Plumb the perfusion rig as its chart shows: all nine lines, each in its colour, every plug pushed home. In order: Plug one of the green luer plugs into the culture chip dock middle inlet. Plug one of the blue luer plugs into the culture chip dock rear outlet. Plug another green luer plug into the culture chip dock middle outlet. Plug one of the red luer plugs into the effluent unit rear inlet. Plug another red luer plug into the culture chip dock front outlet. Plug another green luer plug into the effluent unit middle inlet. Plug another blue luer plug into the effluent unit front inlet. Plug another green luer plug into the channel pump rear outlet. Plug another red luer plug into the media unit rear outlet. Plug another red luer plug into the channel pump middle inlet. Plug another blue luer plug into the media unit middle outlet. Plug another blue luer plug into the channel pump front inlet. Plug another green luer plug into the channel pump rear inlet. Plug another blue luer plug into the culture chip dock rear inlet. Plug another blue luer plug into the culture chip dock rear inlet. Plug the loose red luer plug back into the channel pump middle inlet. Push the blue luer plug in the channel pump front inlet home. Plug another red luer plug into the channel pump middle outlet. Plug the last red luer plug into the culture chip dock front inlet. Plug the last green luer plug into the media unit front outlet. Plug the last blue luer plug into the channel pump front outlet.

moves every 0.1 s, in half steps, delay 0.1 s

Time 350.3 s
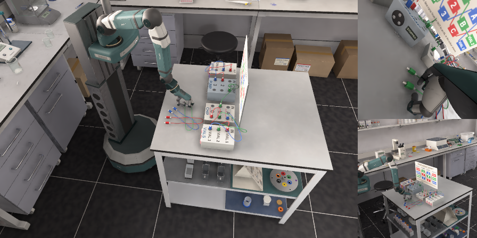C549 R496790526495598483596500472013t517527607i517567608m506543575e460650544

R501500516
R500500508500498500500
hold
hold
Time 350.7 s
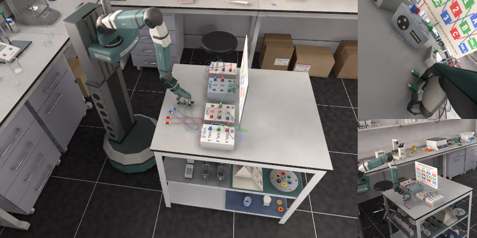C549 R496790529496598483597500474013t517527607i517567608m506543575e461650546

hold
R501502501
R501504501
R500504503
R499504501
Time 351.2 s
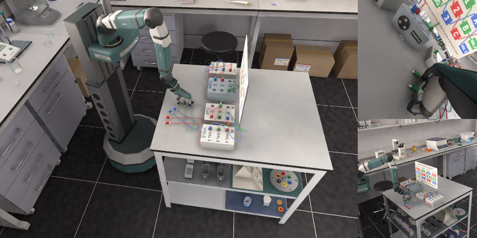C549 R496790529496598483597500474013t517527607i517567608m506543575e461650546

R500504500
hold
hold
Rt501505500i501495501
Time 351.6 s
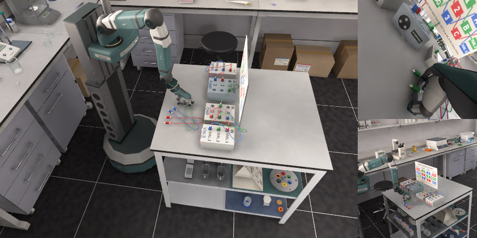C549 R496791530496598483597500474013t517527607i517567607m506543575e462651546

hold
Ri500495500
Ri500494500
Rt500501500
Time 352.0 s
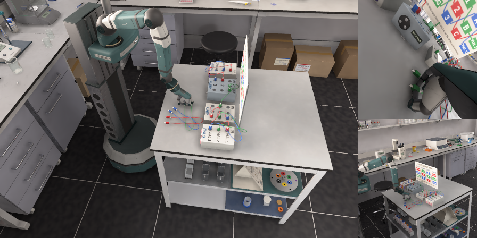C549 R496791530496598483597500474006t518532607i518562608m506543575e462651546

Rt500502500i501495500
Rt500503500i501494500
Rt500500499i500499499
Ri500499499m500500498
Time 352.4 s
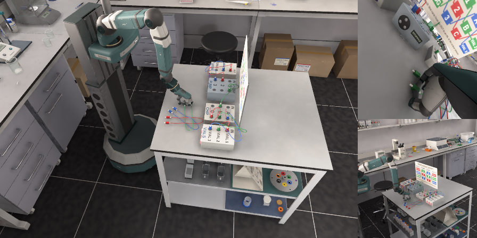C549 R496791530496598483597500474002t518533607i519557609m506543575e462651546

Ri500499498m500500497
Rt500502499i500498499
Rm500500498
hold
